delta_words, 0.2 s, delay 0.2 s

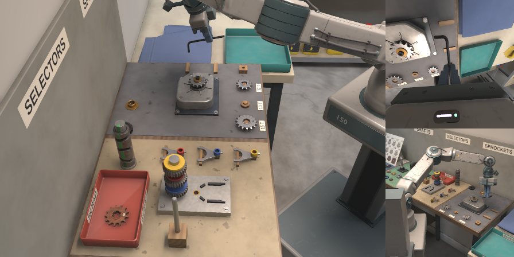R 36 659 1082, 29 94 19, 8 -22 97, 5. Base. Camera 809, -2 70 71, 100 2 0

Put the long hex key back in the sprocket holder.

R down 48 away 38 tipnear 24 cw 2 tipleft 11 close 5 B500500500
